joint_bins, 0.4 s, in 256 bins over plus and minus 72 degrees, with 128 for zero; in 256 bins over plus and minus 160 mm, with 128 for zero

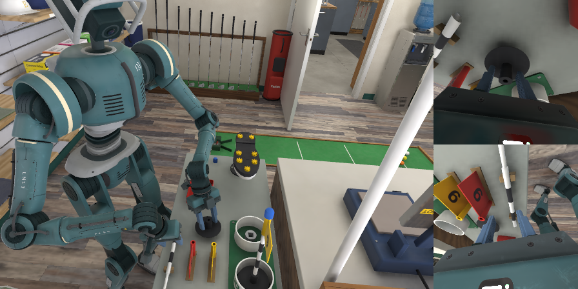R joints 14 35 -32 108 54 -82 -83, 393 -149 74, 7 40 -92, -86 -44 -26, 45. L joints 39 17 -73 93 -152 76 46, 440 4 40, 32 -14 -94, 40 92 0, 46. Torso joints 469. Base. Camera 750 -584 836, -37 74 -56, 87 49 6

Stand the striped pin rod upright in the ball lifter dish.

128 128 128 128 128 128 128 105 128 128 128 128 128 128 128 0 128 128 128 128
